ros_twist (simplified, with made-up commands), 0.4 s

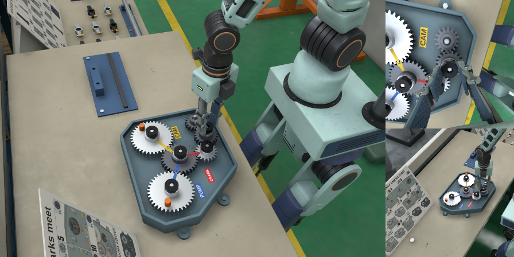R 298 -32 101, 0 -1 -100, -91 -42 0, 33. Base. Camera 605 551 828, -27 -60 -75, -94 34 7

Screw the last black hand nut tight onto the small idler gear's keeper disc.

twist: {linear: {x: 0.000, y: 0.000, z: 0.000}, angular: {x: 0.00, y: 0.00, z: 0.00}}
gripper: {position: 0.018}
cmd_vel: {linear: {x: 0.000, y: 0.000}, angular: {z: 0.000}}
